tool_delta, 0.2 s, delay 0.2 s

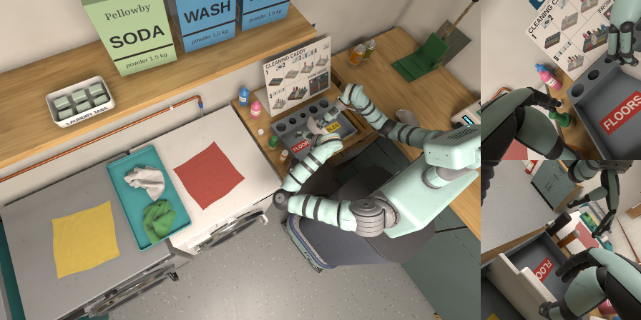R 468 1098 662, -3 100 1, -82 -2 -58, 42, tips 13 12 104, 18 66 105, 3 67 105. L 345 1058 535, 0 100 0, 59 0 -81, 81, tips 13 10 103, 18 -89 104, 3 -90 105. Base. Camera 1234, 4 92 39, 100 -4 0

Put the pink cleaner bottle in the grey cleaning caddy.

R503469465500500500501t500500500i501500500m500500500 L500500500
